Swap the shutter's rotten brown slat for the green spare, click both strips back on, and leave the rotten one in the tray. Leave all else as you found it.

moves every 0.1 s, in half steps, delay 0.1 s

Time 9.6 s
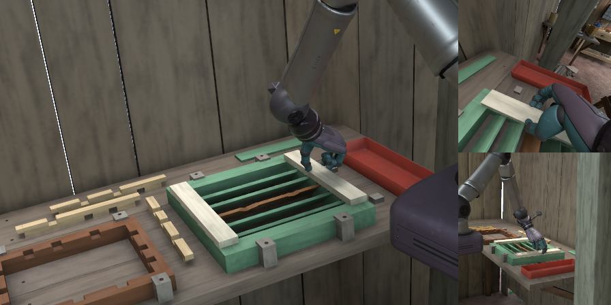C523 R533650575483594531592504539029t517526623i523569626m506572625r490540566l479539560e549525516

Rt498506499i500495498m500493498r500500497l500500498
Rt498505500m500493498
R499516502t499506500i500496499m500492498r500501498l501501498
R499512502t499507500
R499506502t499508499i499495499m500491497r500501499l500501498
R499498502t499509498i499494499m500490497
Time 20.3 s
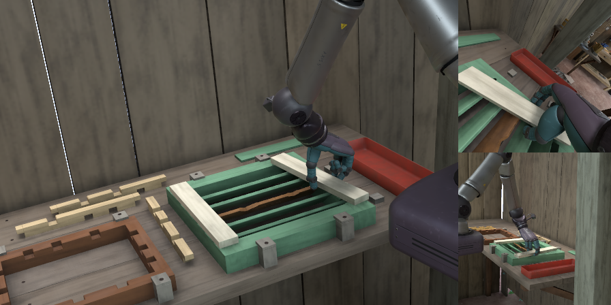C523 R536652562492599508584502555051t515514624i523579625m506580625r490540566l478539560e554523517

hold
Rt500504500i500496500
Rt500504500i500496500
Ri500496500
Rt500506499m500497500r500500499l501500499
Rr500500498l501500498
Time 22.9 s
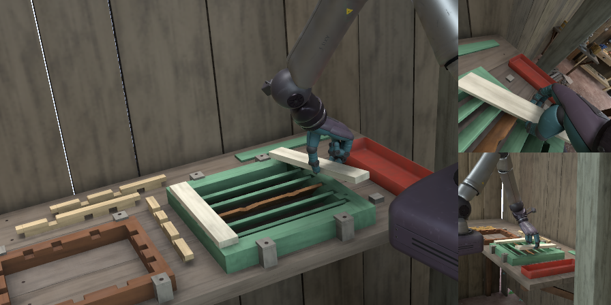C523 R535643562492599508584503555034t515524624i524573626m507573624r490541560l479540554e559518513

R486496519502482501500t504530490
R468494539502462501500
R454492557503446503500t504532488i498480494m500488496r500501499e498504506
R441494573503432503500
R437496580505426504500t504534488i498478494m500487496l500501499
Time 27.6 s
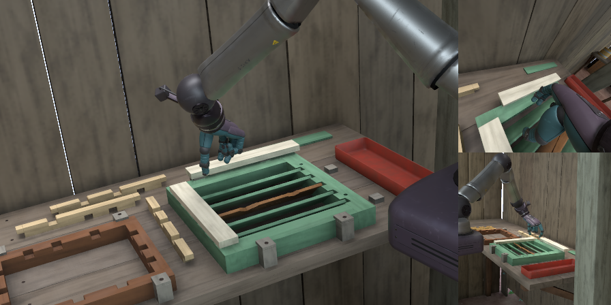C523 R474641569483598512564502577057t515511624i523582625m507583625r490541566l479539560e535538516

R442504421499572502500
R446506426500566500500
R458510442500552500500
R472514459500536500500
R487514480
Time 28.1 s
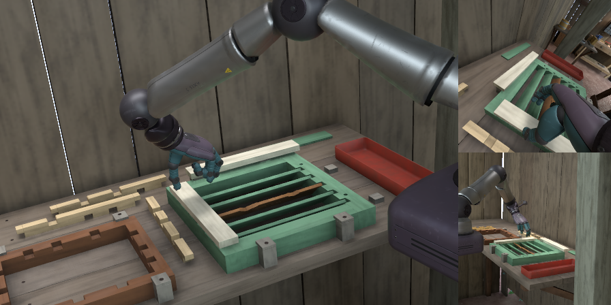C523 R464643555489598518590502543057t515511624i523582625m507583625r490541566l479539560e522552511

R496512491e486520492
hold
hold
hold
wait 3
R504498501
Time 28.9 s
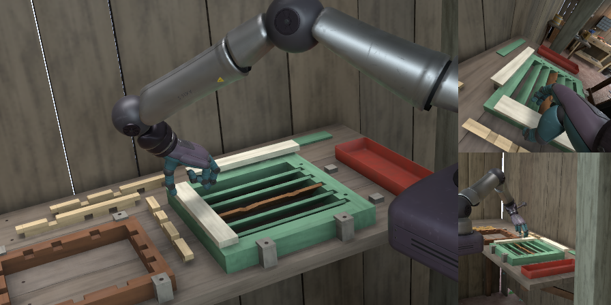C523 R463644554489598518592502540057t515511624i523582625m507583625r490541566l479539560e520554510

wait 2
R504506501500502500500t500504500i500498500m500498500
R504516501t501511500i500495500m500495500r500500498l500500498
R504532501t500507500i500497500m500497500r500499500l500500499
R504540501t501519497i500490499m500490498r500500498l500500498
R502536499t500495500i501501500m500501500r500500502l500500501
R502526499
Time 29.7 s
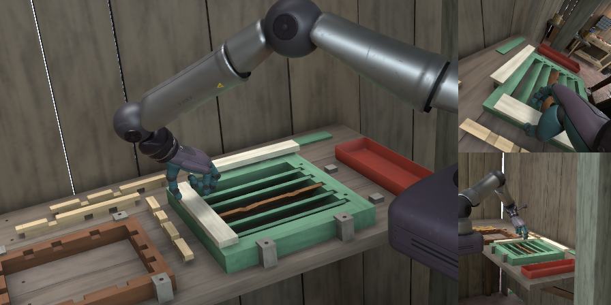C523 R463649555490598518592502539035t516525623i523575625m506575624r490540564l479539558e519557511

R504520499t499487501r500500502
R504512501i500502500
Rt500498500
Rt500501500
R502498499
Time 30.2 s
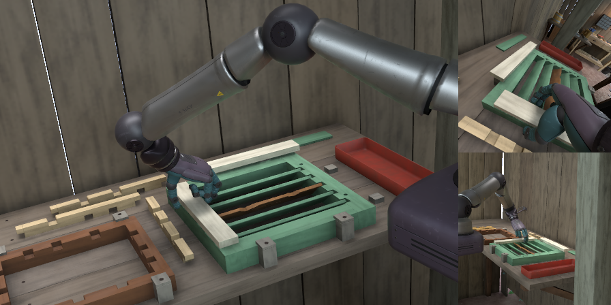C523 R463653555490598518592502539052t515513624i524580625m507580625r490540566l478539559e518559511

Rt500506500i500495500m500495500
hold
Rt500505500i500495500m500495500
Rt500504500i500495500m500495500
Ri500495500m500495500
Rt500499500i500495500m500495500
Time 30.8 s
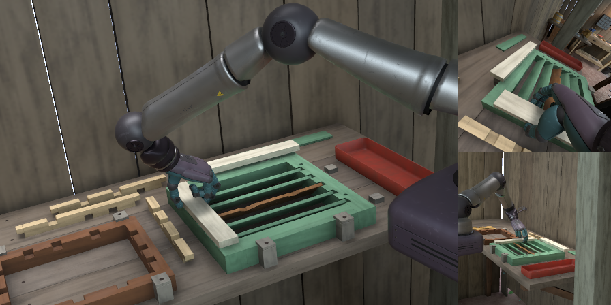C523 R463653555490598518592502539039t515519624i524573625m506573625r490540566l478539559e518559511

Rt500500501i500499500m500499500
Rt501518496i499492498m499492497r500500498l501500499
Rt503537488i498484495m499485494r500500497l501500497
Rt505547479i497477492m499478490
R502496499r500500497l501500497
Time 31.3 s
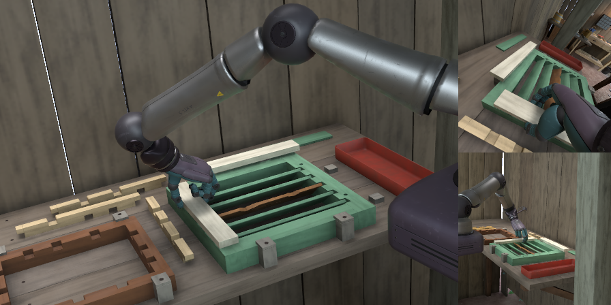C523 R463653555490598518592502539034t515522624i524570625m506571625r490540564l479539557e518559511

R504492499t506546479i497475492m499476490r500500497
R504488499m499477491l500500498
R504484499r500500497l500500498
R504480499
R504480499i497474491r500501497l500501498
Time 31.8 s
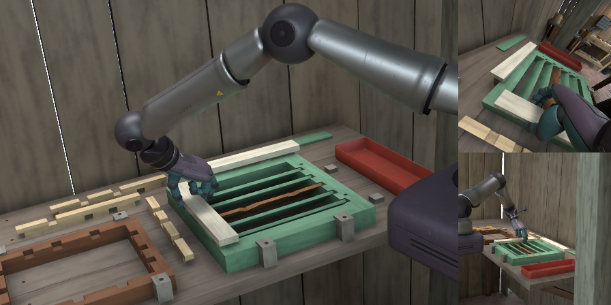C523 R463652555490598518592502539033t515523624i523571626m506569626r490540560l479539554e518559511

R504480499
hold
Rt505545479m499476489r500501498l500501499
hold
hold
R502496499r499501499l500501499
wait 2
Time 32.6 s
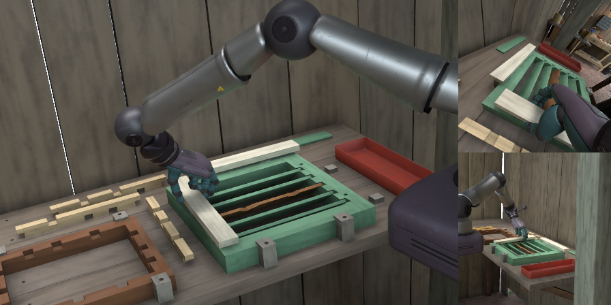C523 R463650555490598519592502539033t514522624i523571626m505570626r490542556l478542551e519557511

R501496498
hold
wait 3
R502496499498500499500
R502494499494500498500
R502492501490500497500
